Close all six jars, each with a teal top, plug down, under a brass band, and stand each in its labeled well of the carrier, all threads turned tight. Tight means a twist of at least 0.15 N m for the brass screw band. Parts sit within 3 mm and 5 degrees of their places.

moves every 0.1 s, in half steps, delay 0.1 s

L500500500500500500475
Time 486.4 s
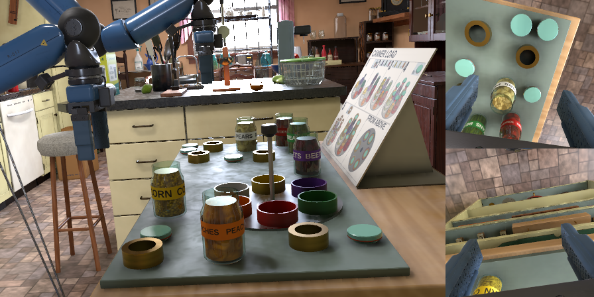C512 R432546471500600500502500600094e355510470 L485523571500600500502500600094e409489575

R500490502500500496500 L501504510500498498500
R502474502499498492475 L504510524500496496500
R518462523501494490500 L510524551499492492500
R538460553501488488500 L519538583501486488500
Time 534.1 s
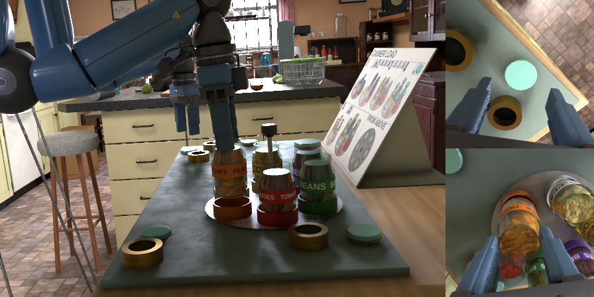C512 R496541439508600499515500599048e417507424 L469557569500600500448500586066e401510528

R500532500498500498500 L496548500
R500528500 L498544500
R500520500500500500500 L498532500
R498510500 L498518498
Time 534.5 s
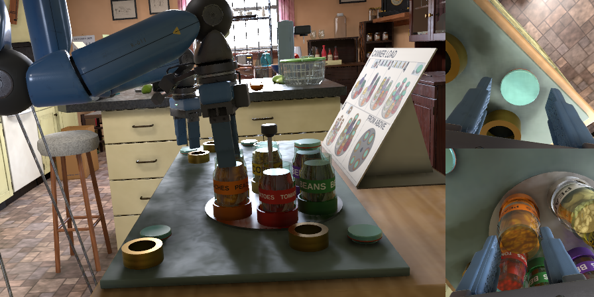C512 R496548439508600498515501599048e416507424 L468566569500600500447500585066e400510527

R498502500 L500508500
hold
L500500500
hold
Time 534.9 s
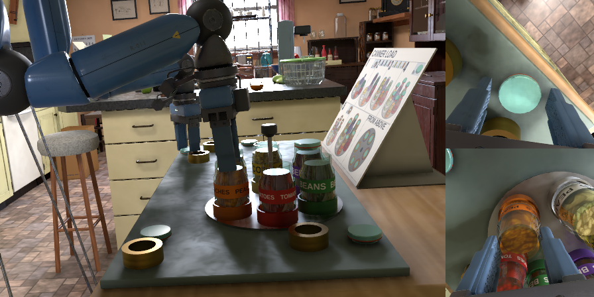C512 R496549439508600498515500599048e415508423 L468569569501600500447501585066e400510527

hold
R500498500
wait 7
R500500500500500500517 L500500500500500500477
hold
hold
hold
hold
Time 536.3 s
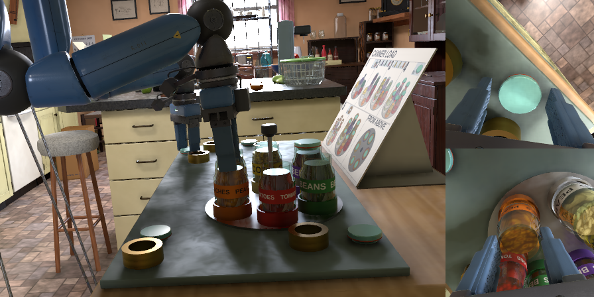C512 R496549439508600498515500599048e416507423 L468569569501600500447500585063e400510527

hold
R498496500 L500494500
R498486500 L500480498
R504472496 L503466486
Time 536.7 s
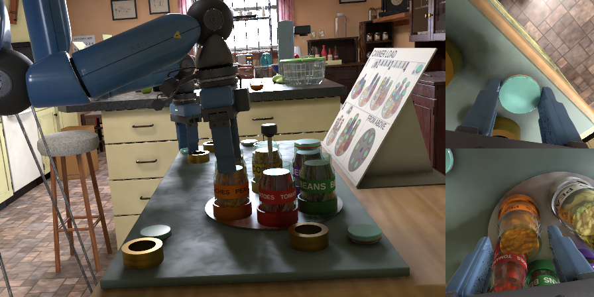C512 R496549439508600498515500599065e416507423 L468569569501600500447500585047e400510527

R521454484 L513462449500502500500
R541448470500498498500 L524466411
R568468451500496498500 L530468389
R586494436500496500500 L533470378
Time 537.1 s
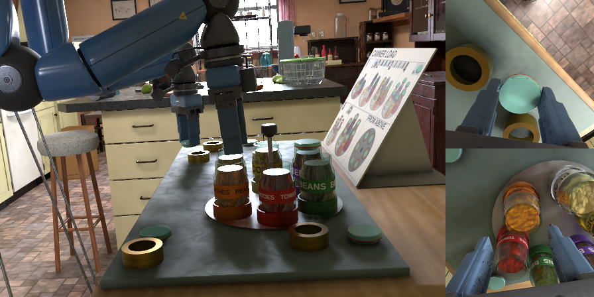C512 R501540436509600498514500599065e421506424 L471561559501600500448500586047e398510526

R594514431500496500500 L532472374498502500500
R594526433 L532472376
R588538435500498498500 L533472378498502500500
R583546438500496498500 L533472378
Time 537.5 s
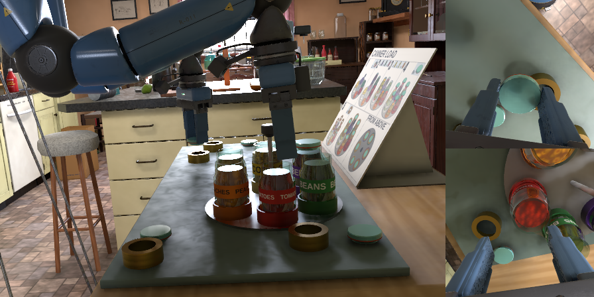C512 R521542422508600499511500599065e437499420 L478555532500600501449499586047e399510527

R577548442 L532472376498502500500
R566544452500498496500 L532470374
R547534465500498496500 L532470374498502500500
R528522479498498498500 L533470376
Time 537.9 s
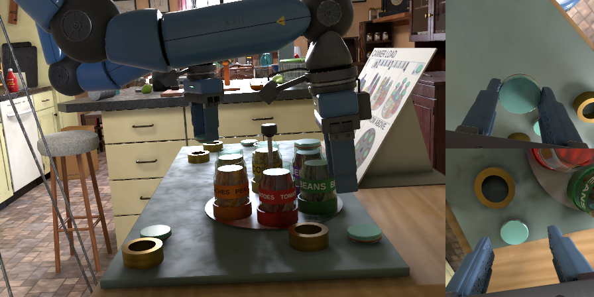C512 R537552409509600499509500600065e452489415 L485549505500600501450500587047e409509524

R511508493 L532470376
L533470378
L531472383498502500500
R500500500 L528474393
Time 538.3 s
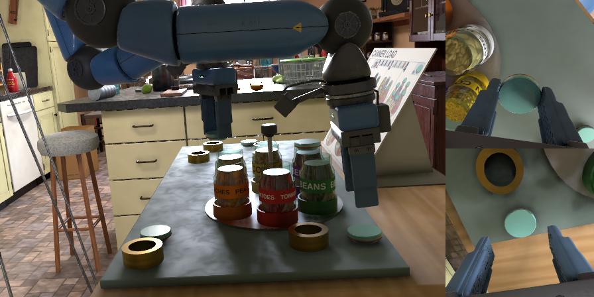C512 R541555407510600499508501600065e456486414 L492543478500600501451500587047e424506514

L521480422
L514488453
L506494479
hold
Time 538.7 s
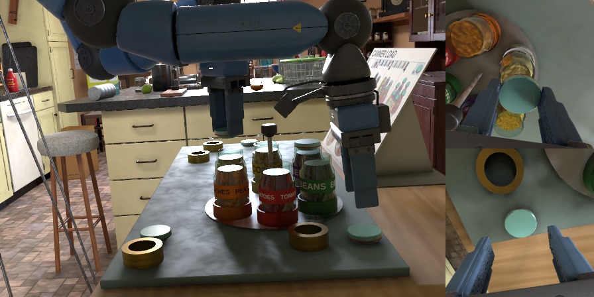C512 R541555406510600499508501600065e456486414 L496539460500600500451500587047e432501504

hold
hold
R500512500502500500500 L500508500500502498500
R502528500 L500520500
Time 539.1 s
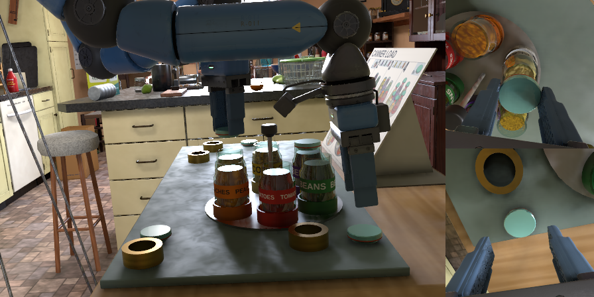C512 R541555407510600498508501600065e456486414 L496538460500600500451500587047e433500504

R504544500 L498528500
R504552502 L498530500
R502544502 L498526500
R502532500 L500520500500500500500
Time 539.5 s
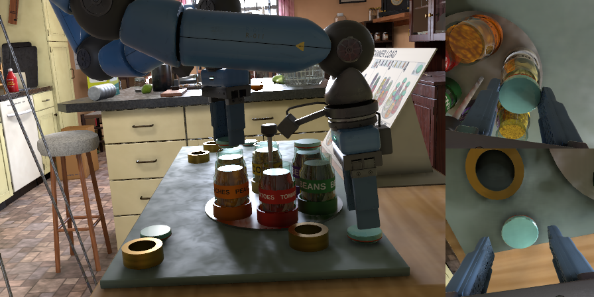C512 R542564407510600499508500600065e460483413 L496544460501600500452500588047e431501504

R502518500
R500508500 L500502500
R502502500
hold
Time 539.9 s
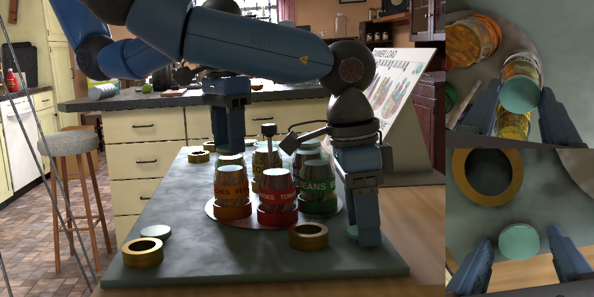C512 R542569407510600499508500600065e463479413 L496547460501600500452500588047e431501505

hold
R500500500500500500477 L500500500500500500519
hold
hold
R500498500
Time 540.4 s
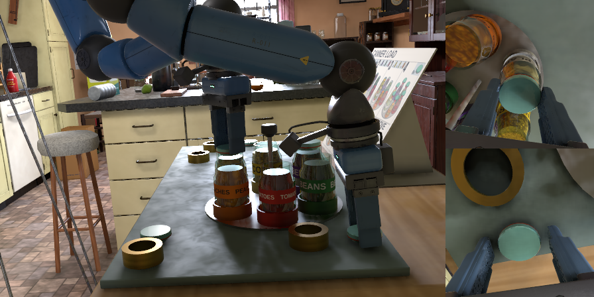C512 R542569407510600499508500600065e464478413 L496547460500600500452500588047e431501505

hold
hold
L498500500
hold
